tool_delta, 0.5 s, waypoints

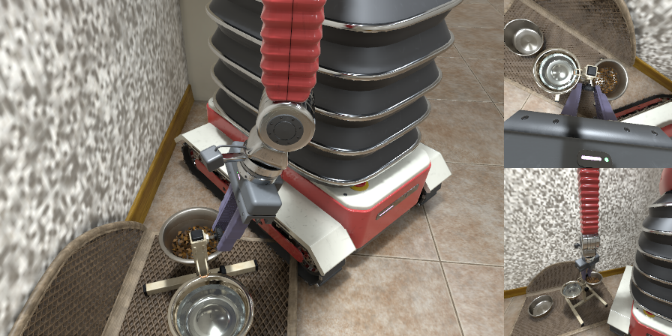R -54 537 444, -36 93 3, -26 -13 96, 31. Camera 819, 0 65 76, 100 1 0

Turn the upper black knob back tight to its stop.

R501504498521500508469
